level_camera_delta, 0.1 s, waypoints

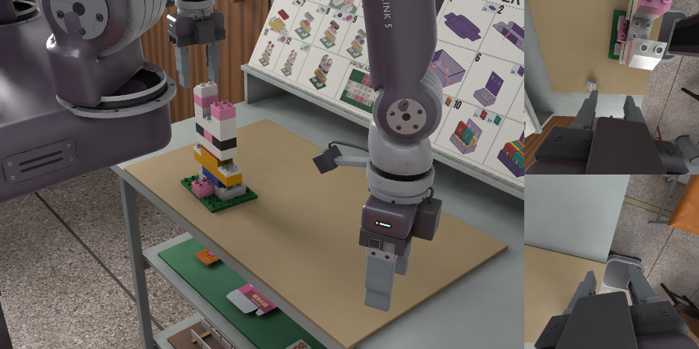R 140 478 586, -1 100 0, -44 0 -90, 60. L -123 446 1150, 0 100 -1, -87 0 -49, 48. Base. Camera 639, 0 50 87, 100 1 0

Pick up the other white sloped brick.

R501500500 L527541559501504500500 B501500500
